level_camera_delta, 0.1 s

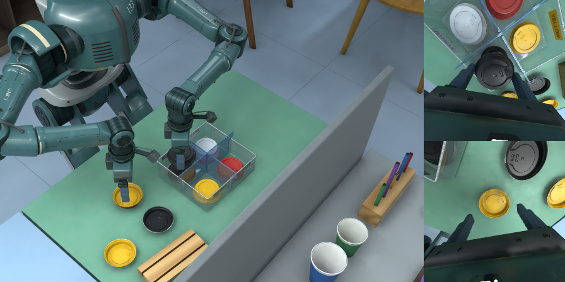R -201 1215 916, -1 100 -1, 7 -1 -100, 95. L -52 1196 1011, 0 100 0, 0 0 -100, 82. Base. Camera 2072, 2 75 66, 100 -3 0

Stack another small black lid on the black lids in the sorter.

R500521500500500500500 L499535500500500500498 B500500500
